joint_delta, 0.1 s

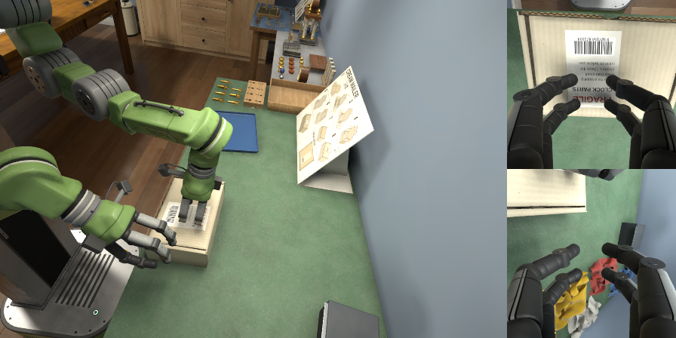R joints -1 -40 62 105 29 -97 30, 518 -191 983, 72 1 -70, 70 1 72, 26, tips 18 -21 146, 18 21 147, -18 21 147, -18 -21 147. L joints -25 24 56 24 62 -145 -5, 543 -38 924, -14 -1 -99, -1 100 -1, 34, tips 18 25 147, 18 -25 146, -18 -22 147, -18 26 148. Torso joints 693. Base. Camera 668 -441 1495, 1 71 -70, 99 10 12

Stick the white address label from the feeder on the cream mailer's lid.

R555573545403565428491500t500501500i500500500m500500500r500500500 L466324601649473488527501i500500500m500498500r500499499 B500500500
